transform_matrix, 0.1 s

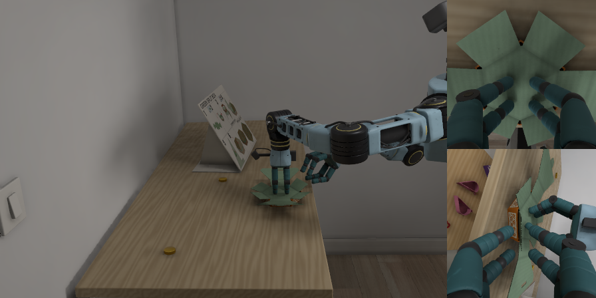R 446 205 64, 50 71 -49, 28 40 87, 18, tips 19 -17 131, 19 17 131, -19 17 131, -19 -17 131. L 509 294 41, 1 0 -100, 42 -91 0, 19, tips 19 18 131, 19 -18 131, -19 -18 131, -19 18 131. Base. Camera -112 1655 633, 50 -82 -29, -86 -50 -6
right matrix: -0.818 0.280 0.503 0.446 0.576 0.397 0.714 0.205 0.000 0.874 -0.486 0.064; gripper: 0.018; thumb: 0.019 -0.017 0.131; index: 0.019 0.017 0.131; middle: -0.019 0.017 0.131; ring: -0.019 -0.017 0.131
left matrix: 0.906 0.422 0.005 0.509 0.422 -0.906 0.001 0.294 0.005 0.002 -1.000 0.041; gripper: 0.019; thumb: 0.019 0.018 0.131; index: 0.019 -0.018 0.131; middle: -0.019 -0.018 0.131; ring: -0.019 0.018 0.131
base: 0.000 0.000 0.000

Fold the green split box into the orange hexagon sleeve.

right matrix: -0.818 0.282 0.501 0.444 0.575 0.400 0.714 0.201 0.001 0.872 -0.489 0.065; middle: -0.019 0.018 0.131
left matrix: 0.907 0.422 -0.001 0.509 0.422 -0.907 -0.002 0.294 -0.002 0.001 -1.000 0.033; gripper: 0.020; thumb: 0.019 0.019 0.131; index: 0.019 -0.018 0.132
